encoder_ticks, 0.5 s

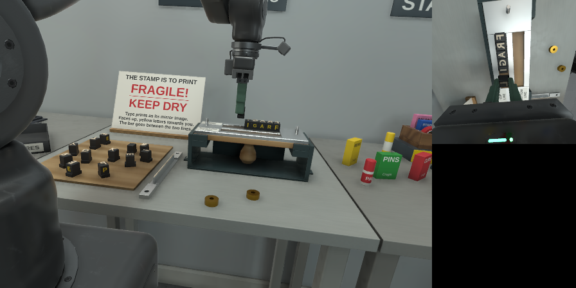R joints 15 44 76 0 60 77, 576 -208 137, 0 0 -100, -100 4 0, 18. Torso joints 468. Base. Camera -85 -207 251, 95 8 -31, 10 -99 6
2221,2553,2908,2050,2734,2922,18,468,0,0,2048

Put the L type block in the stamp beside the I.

2222,2573,2919,2050,2702,2922,12,468,0,0,2048
